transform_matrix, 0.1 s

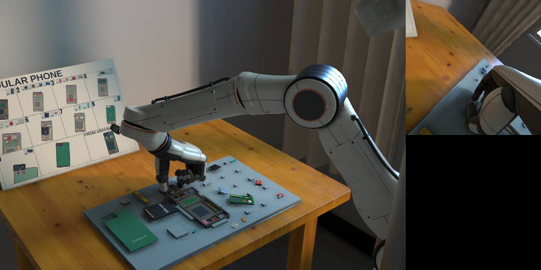R 586 288 762, 0 0 -100, 44 -90 0, 2, tips 24 49 154, 26 84 157, 9 62 105, -14 57 94, -30 56 85. Camera -494 671 1511, 82 -35 -45, -39 -92 0
matrix: 0.899 0.438 -0.003 0.586 0.438 -0.899 -0.004 0.288 -0.005 0.002 -1.000 0.762; gripper: 0.002; thumb: 0.024 0.049 0.154; index: 0.026 0.084 0.157; middle: 0.009 0.062 0.105; ring: -0.014 0.057 0.094; little: -0.030 0.056 0.085

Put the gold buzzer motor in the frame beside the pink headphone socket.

matrix: 0.899 0.439 -0.003 0.586 0.439 -0.899 -0.004 0.288 -0.004 0.002 -1.000 0.762; gripper: 0.000; thumb: 0.024 0.053 0.154; index: 0.026 0.080 0.157; middle: 0.009 0.062 0.106; little: -0.029 0.056 0.085
